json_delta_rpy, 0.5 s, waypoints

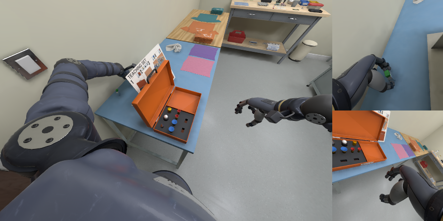R 503 -115 231, 0 1 -100, 71 70 0, 52, tips 15 13 124, 24 81 125, 6 80 126, -10 40 66, -22 39 59. L 581 659 39, 13 -12 -98, -68 -74 -1, 35, tips 15 -21 125, 24 -71 126, 7 -71 126, -10 -40 66, -21 -39 59. Base. Head 32 54. Camera 112 38 637, 50 30 -81, 52 -85 0

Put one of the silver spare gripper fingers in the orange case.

{"right": {"position": {"x": -0.7, "y": -0.9, "z": 0.3}, "thumb": {"thumb_x": 0.1, "thumb_y": -0.2, "thumb_z": 0.0}, "index": {"index_x": 0.0, "index_y": 0.2, "index_z": 0.0}, "middle": {"middle_x": 0.0, "middle_y": 0.1, "middle_z": 0.0}, "ring": {"ring_x": 0.0, "ring_y": 0.1, "ring_z": -0.4}, "little": {"little_x": 0.2, "little_y": 0.0, "little_z": 0.0}}, "left": {"position": {"x": 0.2, "y": -0.9, "z": 0.8}, "rotation": {"roll": -0.3, "pitch": 0.1, "yaw": 0.1}, "grip": 0.11, "thumb": {"thumb_x": 1.2, "thumb_y": -17.0, "thumb_z": -3.5}, "index": {"index_x": -1.0, "index_y": 9.6, "index_z": -1.5}, "middle": {"middle_x": -1.0, "middle_y": 9.6, "middle_z": -2.5}, "ring": {"ring_x": 0.0, "ring_y": -0.4, "ring_z": -4.0}, "little": {"little_x": 1.0, "little_y": -0.5, "little_z": -3.8}}, "base": {"forward": 0.0, "left": 0.0, "turn_left": 0.1}, "head": {"pan": -0.2, "tilt": 0.0}}
